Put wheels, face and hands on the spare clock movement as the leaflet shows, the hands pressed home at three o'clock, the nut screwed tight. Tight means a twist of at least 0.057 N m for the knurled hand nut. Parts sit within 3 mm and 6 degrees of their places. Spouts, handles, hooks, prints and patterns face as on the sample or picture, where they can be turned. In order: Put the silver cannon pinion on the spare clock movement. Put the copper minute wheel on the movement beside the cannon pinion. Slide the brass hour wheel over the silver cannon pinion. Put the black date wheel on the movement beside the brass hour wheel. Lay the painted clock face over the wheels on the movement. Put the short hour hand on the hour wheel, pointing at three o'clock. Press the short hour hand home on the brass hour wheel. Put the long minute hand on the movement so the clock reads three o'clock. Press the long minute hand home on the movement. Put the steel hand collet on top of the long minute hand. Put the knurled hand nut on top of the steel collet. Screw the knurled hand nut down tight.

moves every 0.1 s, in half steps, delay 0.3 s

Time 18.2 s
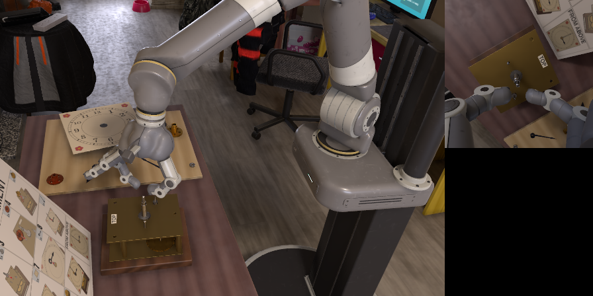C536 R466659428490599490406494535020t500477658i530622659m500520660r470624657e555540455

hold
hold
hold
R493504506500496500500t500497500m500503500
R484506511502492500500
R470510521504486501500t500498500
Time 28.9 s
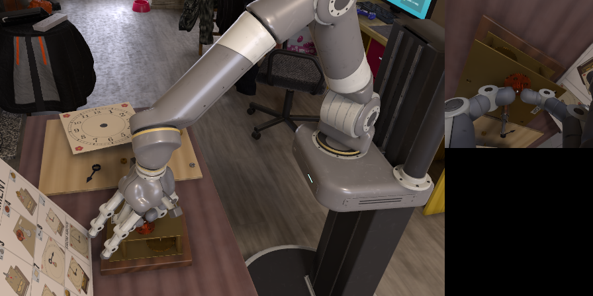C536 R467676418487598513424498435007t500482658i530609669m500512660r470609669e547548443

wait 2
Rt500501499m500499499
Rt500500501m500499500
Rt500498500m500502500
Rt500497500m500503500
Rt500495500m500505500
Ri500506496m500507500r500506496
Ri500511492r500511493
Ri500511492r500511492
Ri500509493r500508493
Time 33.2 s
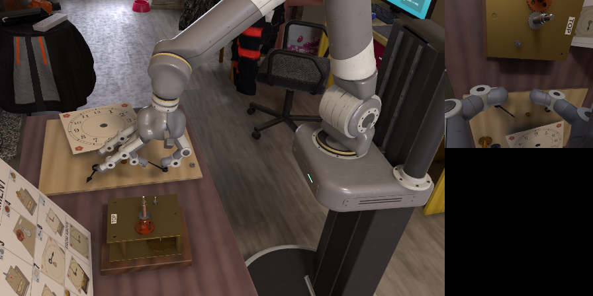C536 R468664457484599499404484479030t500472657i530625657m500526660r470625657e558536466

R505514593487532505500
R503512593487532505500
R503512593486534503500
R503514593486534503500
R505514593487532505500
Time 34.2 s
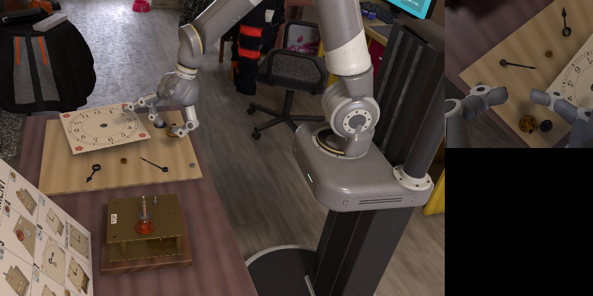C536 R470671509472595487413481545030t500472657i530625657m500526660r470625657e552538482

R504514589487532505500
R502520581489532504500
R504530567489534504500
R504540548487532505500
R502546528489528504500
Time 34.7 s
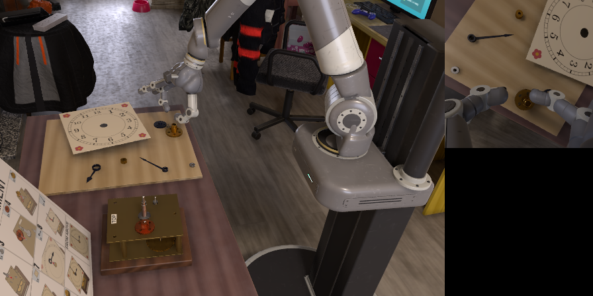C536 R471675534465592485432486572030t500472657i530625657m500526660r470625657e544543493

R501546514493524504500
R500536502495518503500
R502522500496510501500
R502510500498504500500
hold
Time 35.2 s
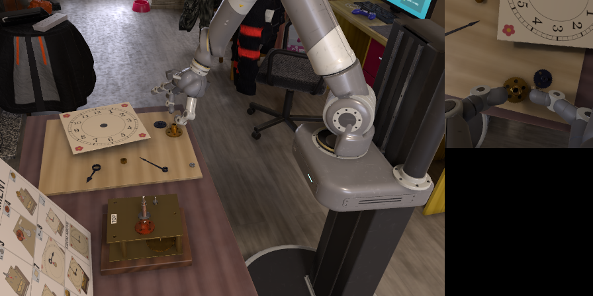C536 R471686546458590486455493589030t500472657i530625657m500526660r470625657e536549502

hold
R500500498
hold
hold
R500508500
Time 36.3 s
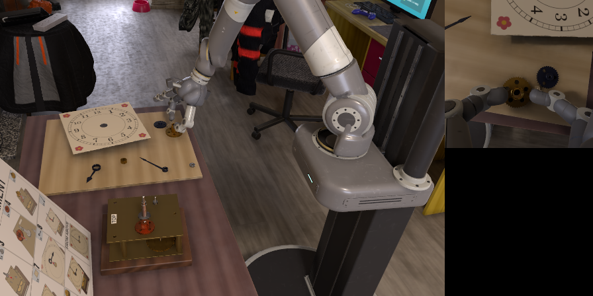C536 R471693546457589486460495591030t500472657i530625657m500526660r470625657e532553505

hold
hold
Rt500505500m500496500
Rt500506500m500495500
Rm500495500
Rm500495500
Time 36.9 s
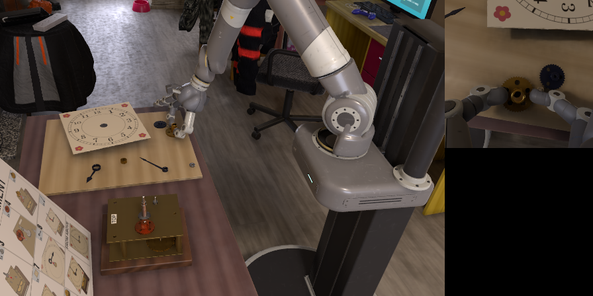C536 R471697546457589486460495591030t500472657i530625657m500526660r470625657e530555507

Rt500502500m500495500
Rt500502500m500495500
Rt500499500m500498499
Rt500502498i500498502m500495497r500496504
Rt500505497i500493506m500491495r500493506
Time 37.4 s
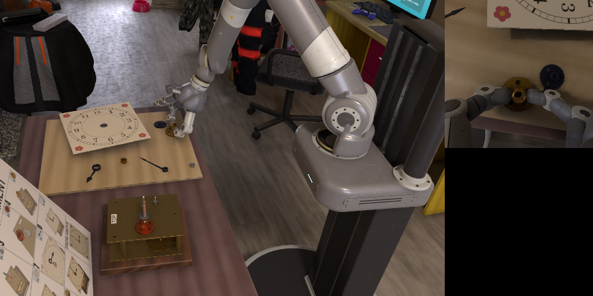C536 R471697546456589486460495591018t500478658i530625657m500519660r470625657e530555507

Rt500506497i500492507m500490495r500493506
Rt500507497i500492507m500489495r500492506
Ri500492506r500492506
Rt500507497i500492506r500492506
Ri500493505r500492505
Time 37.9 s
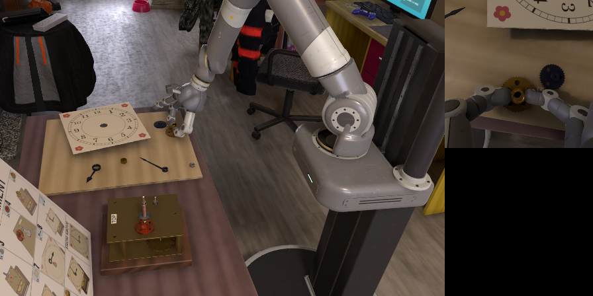C536 R471698546457589486460495591015t500478657i530618663m500517659r470618662e530555507

Ri500494504r500492505
Ri500498501r500492505
Ri500499501r500492505
R500498498i500498501r500492505
R500494498
R501482494r500492505
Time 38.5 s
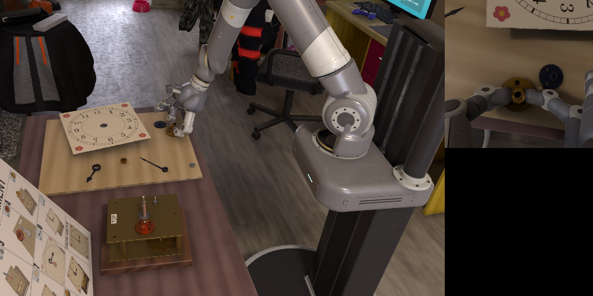C536 R471697546456589487460494591015t500479657i530607671m500517660r470612667e530555507

R500468490498498500500i500497501r500492505
R499454476500494500500i500497502r500492504
R497448456500490500500i500496502
R496450433500488500500
R497460415500488498500r500496502
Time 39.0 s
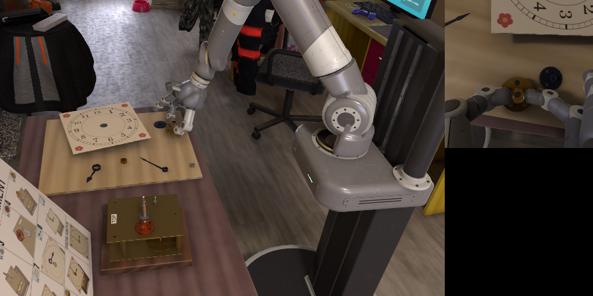C536 R471693545456589486459494591015t500479657i530604672m500517660r470603672e532552505

R494466403498488498500i500498501
R493470397498488500500
R495470397500488500500
R497468396500488500500
R495468397500488500500
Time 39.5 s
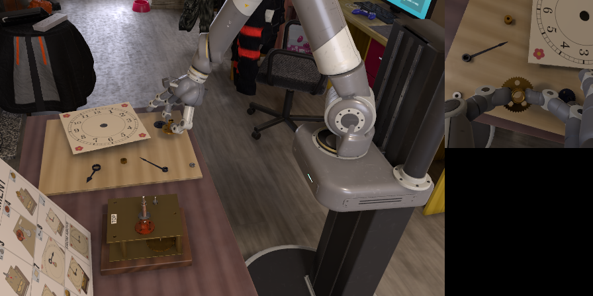C536 R470681525458589482450494586015t500479657i530600674m500517660r470596676e542543494

R493470399500488498500
R495470397498488498500
R495470397498488500500
R495470399500486500500
R495470397500486500500
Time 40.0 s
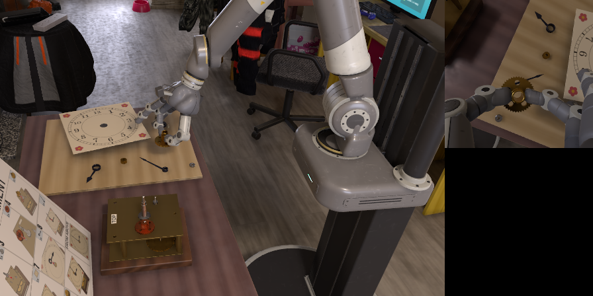C536 R468673497461589477441494580015t500479657i530599675m500517660r470595677e554537483

R493470397498488500500
R495468397498488500500
R495468397498488500500
R495468397500488500500
R493470399500488500500
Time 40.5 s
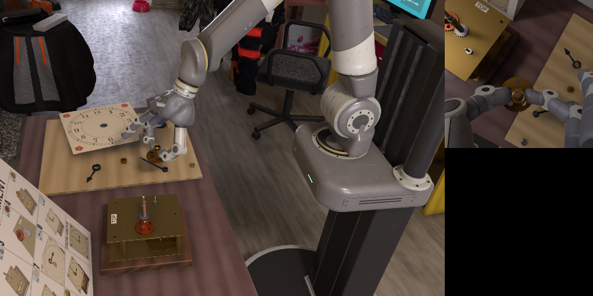C536 R467665468463589473432494573015t500479657i530599675m500517660r470595677e562534477

R494472401498488500500
R496482413498488500500
R498492431500488500500
R497498454500492500500
R499504476498496500500
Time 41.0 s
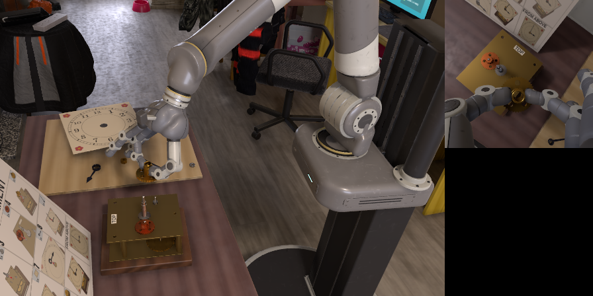C536 R465657439467589469424494565015t500479657i530599675m500517660r470595677e565534472

R500506490498498500500
hold
R500500500
hold
hold
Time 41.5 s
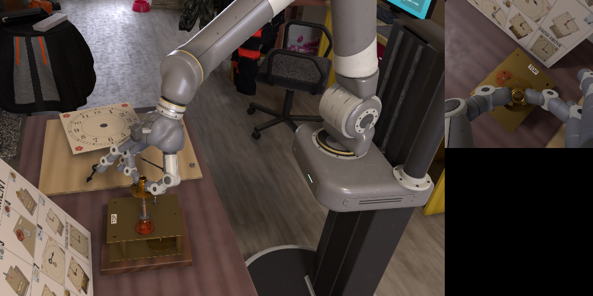C536 R465657428469589466420494560015t500479657i530599675m500517660r470595677e562535469

R500498500
hold
R500502500
R500506498
R500516498
R502530498498502498500
R502536498
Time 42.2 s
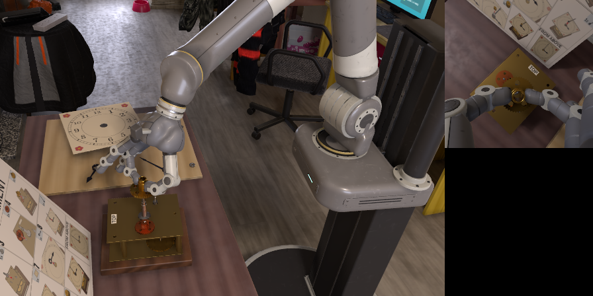C536 R465657428469589466420494560015t500479657i530599675m500517660r470595677e562535469

R500534498
R500528500
R500520502e488506490
R500520502
R502528500
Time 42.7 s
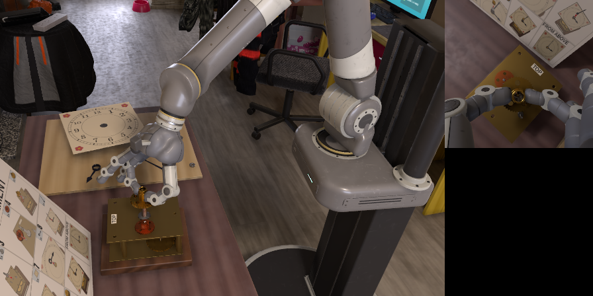C536 R465665427469589466420496560015t500479657i530599675m500517660r470595677e557537467

R500532500
R500532502
R502526500
R500514500
R500506500
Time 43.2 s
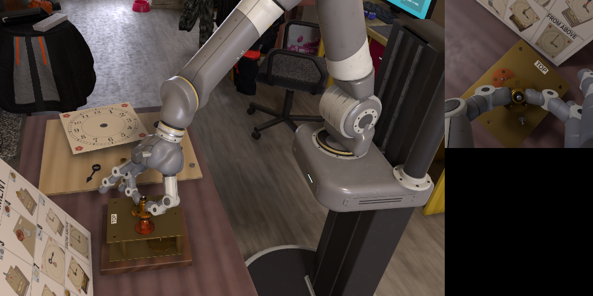C536 R465672427469589466420496560015t500479657i530599675m500517660r470595677e552539466

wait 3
Rt500503499m500494498
Rt500499500m500499500
Rt500498500m500501500
Rt500497500m500503500
Rt500497500m500504500
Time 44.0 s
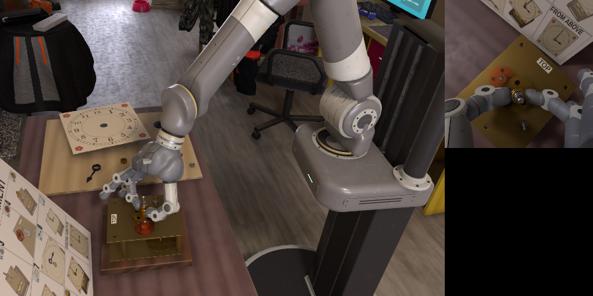C536 R465676427469589466420496560017t500478657i530599675m500518660r470595677e549540466

Rt500495500i500507496m500506499r500509496
Rt500497500i500515491m500505500r500517491
Rt500499500i500520487m500503500r500517490
Rr500514490
Ri500510492r500512491
Rt500500501i500506494r500511491
Ri500505496r500508493
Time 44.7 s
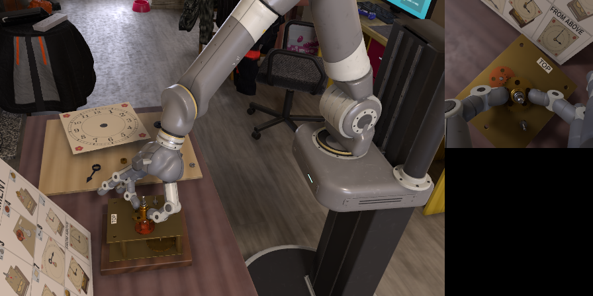C536 R465676427469589466420496560028t500473657i530613667m500524660r470609669e549540466

R500498500i500505496
R500494502
R500482502i500503497
R500464500
R500446500r500501500
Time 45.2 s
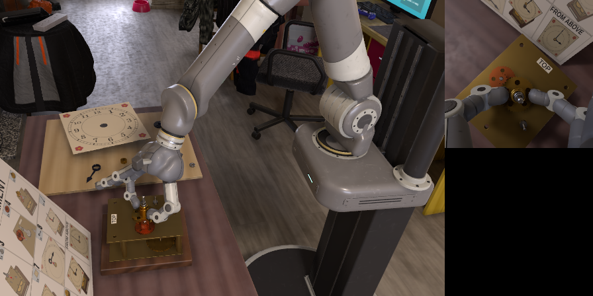C536 R465676427469589466420496560028t500473658i530622660m500524660r470623658e549540466

R500432500
R500438500
R500456500
R500476498
R498488500
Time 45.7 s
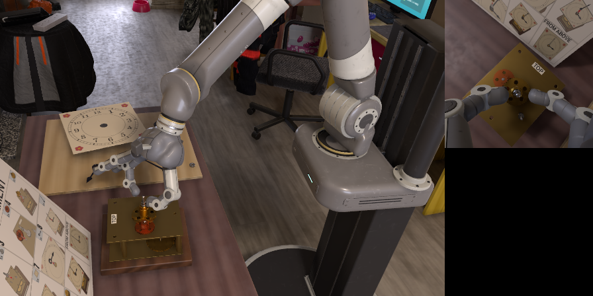C536 R465665427469588465420496560028t500473658i530624657m500524660r470625656e557537467

hold
R500500500
hold
hold
R500502510t500501500m500499500
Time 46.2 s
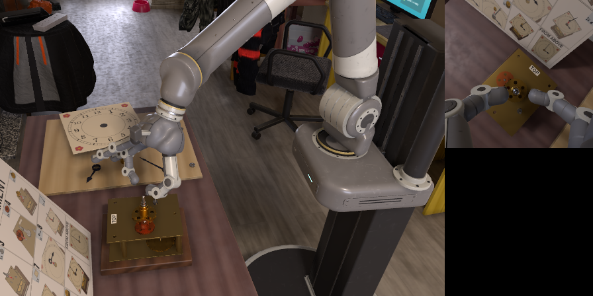C536 R465658427469589466420496560028t500473658i530625657m500524660r470625657e562535468

R499506525502502498500t500503498i500497503m500495498r500498502
R497510546504506497500t500501500i500500501m500499500r500499500
R495514564505508495500t500504498i500496503m500495498r500498502
R495516583505508493500t500500501i500501499m500500501r500501499
R495520595507510493500t500503499i500500499m500495499r500501499
R494522601506510491500t500500501i500505495m500500501r500503497
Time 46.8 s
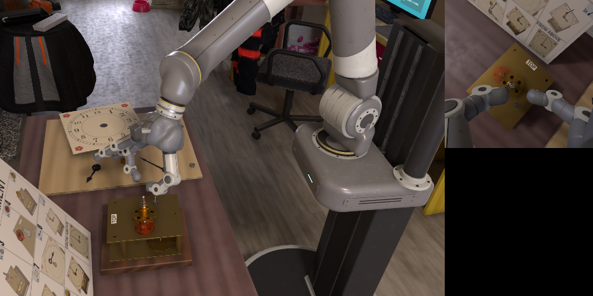C536 R465659432469589467421496562024t500475657i530624658m500522659r470624658e561535469

R494520601506510491500t500503499i500502498m500495499r500500499
R494520601509510492500t500500501i500505496m500502501r500505496
R494522601509512492500r500503497
R494522601507512493500r500503497
R494522601506510491500i500504496r500505496
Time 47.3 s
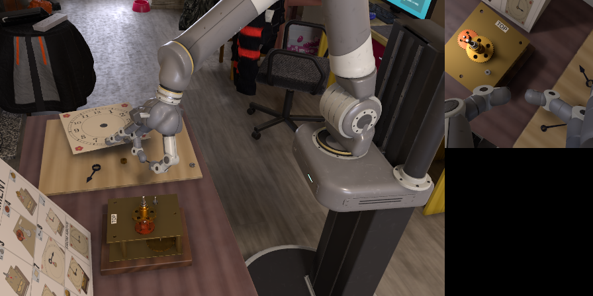C536 R463665458474593474427498568019t500476657i530619662m500518659r470620661e557536472

R494520601508510490500r500503497
R494522599509512492500
R494522599509512492500i500504496r500505496
R494522601507510493500i500503497r500503497
R494522601507510493500
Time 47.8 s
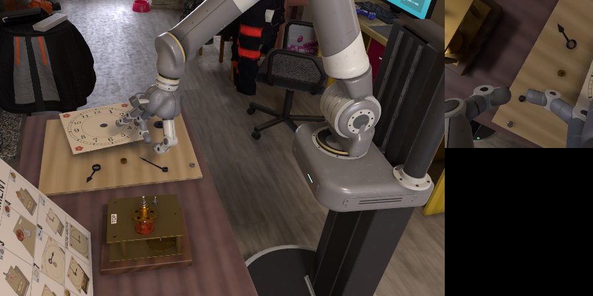C536 R462671487480596483434499575021t500477658i530622659m500520660r470621660e547540475

R494520601509512492500r500505496e452528514
R494520599509512492500r500505496e452532514
R494522599509510492500i500503497
R494522601507510493500r500503497
R494522599507512493500
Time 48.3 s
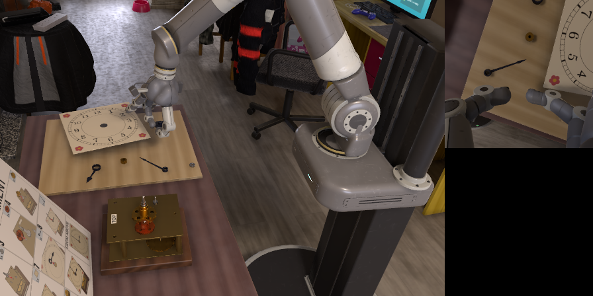C536 R460677515486599491443499582021t500476658i530621661m500520660r470619662e535546480

R494524597509512492500i500503497
R494524591509510492500
R495524577507508494500i500503497
R498524558505508495500i500506494
R499520533505506497500
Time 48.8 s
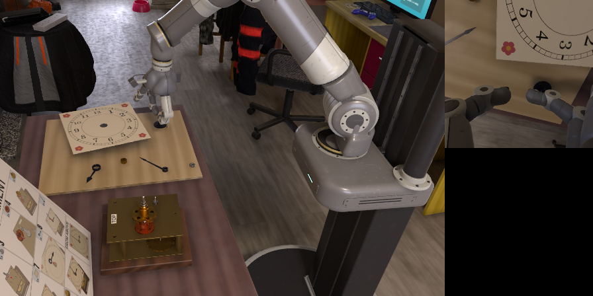C536 R459683543494600498452498588021t500476658i530619662m500520660r470624657e522557488

R499516515
R499508504502502500500
hold
R500500500
hold
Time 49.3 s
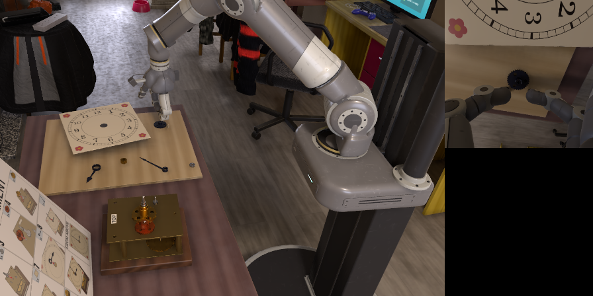C536 R458689556498600503457497590021t500476658i530619662m500520660r470625657e515565494

hold
hold
R500510500
R500520500
R500532500
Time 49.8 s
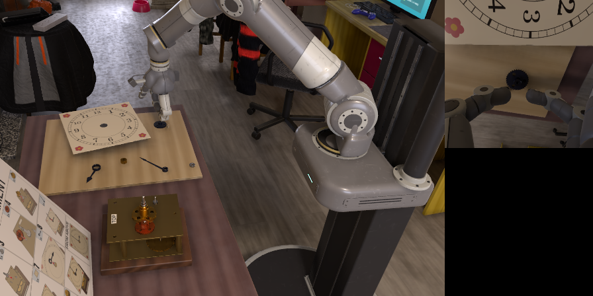C536 R458689557498600503458497590021t500476658i530619662m500520660r470625657e515566493

R502538500
R502530500
R500516500
R500506500
R500502500
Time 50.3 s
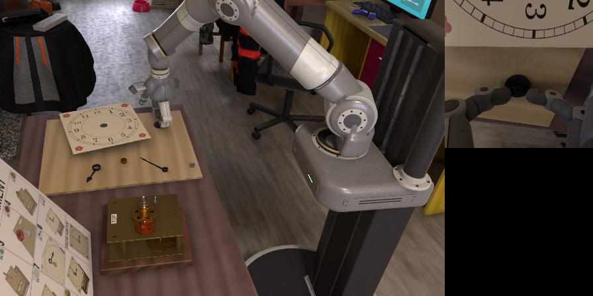C536 R458697557499600503458497590021t500476658i530619662m500520660r470625657e512569495

hold
Rt500505500m500496501
hold
Rt500505500m500495500
Rt500504500m500494500
Rt500503500m500494500
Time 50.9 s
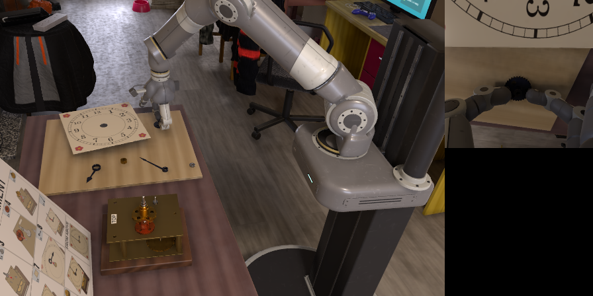C536 R458698557498600503458497590020t500477658i530619662m500520660r470625657e512570495

Rt500504500m500495500
Rt500500499m500498499
Rt500501498i500504497m500496497r500496504
Ri500501500r500493506
Rt500504498i500498502m500495497r500493506
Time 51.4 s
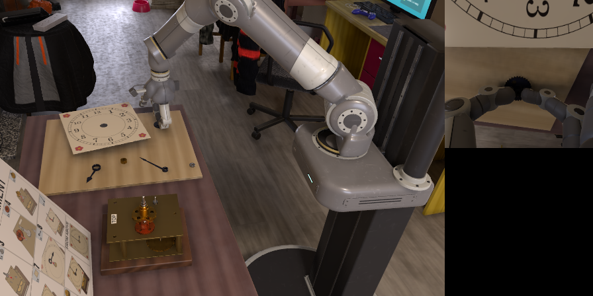C536 R458698557498600503458496590008t500482659i530619662m500513661r470625657e512570495

Ri500495504r500493505
Rm500496499r500493505
Ri500497502m500495498r500493505
Ri500495503m500494498r500492505
R500496500i500494504r500492505
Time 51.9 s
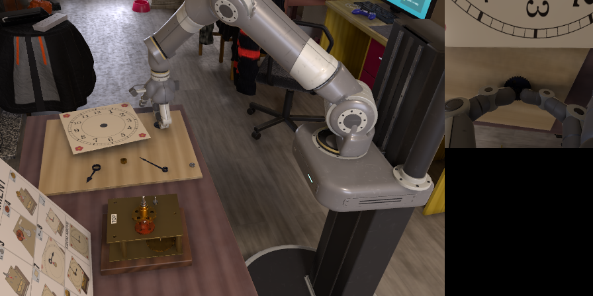C536 R458698557498600503458496590006t500483658i530618663m500512659r470617663e512570495

R500488498t500504498i500492505m500493497r500492505
R501474494500498500500t500505498i500492505r500492505
R501460485i500492505r500492504
R503450465500496500500i500492504
R507448443500494500500i500494503r500496502
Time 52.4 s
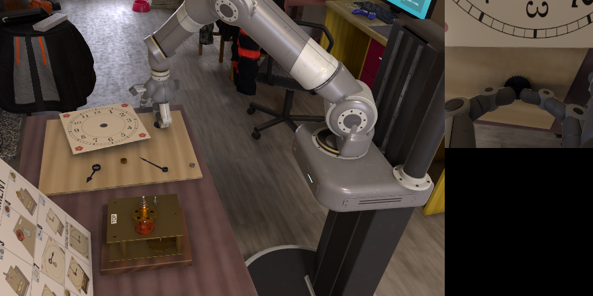C536 R458697557498600503458497590006t500483658i530610669m500512660r470606671e512569495

R509456423500494500500i500495502r500497501
R510464408500494498500i500495502r500497501
R510468400500494498500
R510470398500494498500
R510470398500494498500
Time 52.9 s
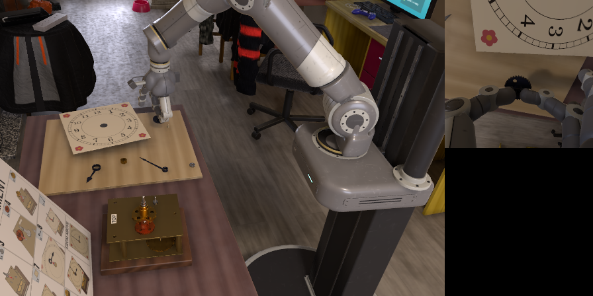C536 R460685544497600503454496589006t500483658i530599674m500512660r470597675e520559486

R510470398500494498500
R511470396500494498500e543474452
R511470398500494498500e544476456
R510470398498494500500e546478464
R510470398498494500500
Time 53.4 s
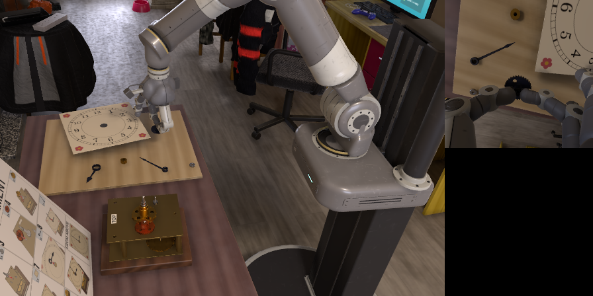C536 R462676516498600503449496586006t500483658i530595676m500512660r470595676e532549472

R510468398500494498500
R511470398500494498500
R510470398500494498500
R510470398500494498500
R510470398498494500500
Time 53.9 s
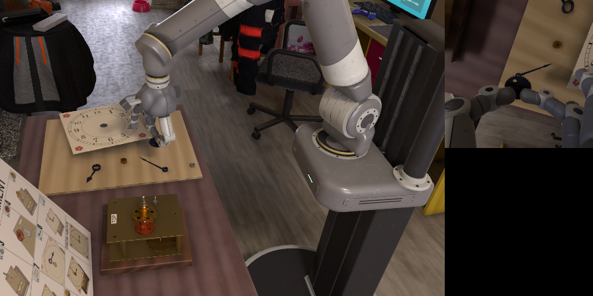C536 R465668488498600503444496583006t500483658i530595676m500512660r470595676e545543462

R511470398498494500500
R512472401500494500500
R509476404500494498500
R506486419500494498500
R506496442498494500500
